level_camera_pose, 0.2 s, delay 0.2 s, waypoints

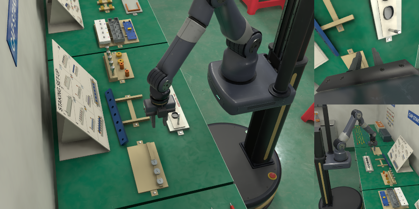R 6 1039 932, -1 100 0, 97 1 25, 33. Base. Camera 1925, 0 71 71, 100 0 0
R502760483499600500597501525033 B500500500

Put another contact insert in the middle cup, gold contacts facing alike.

R498762459499600499597502525033 B500499501
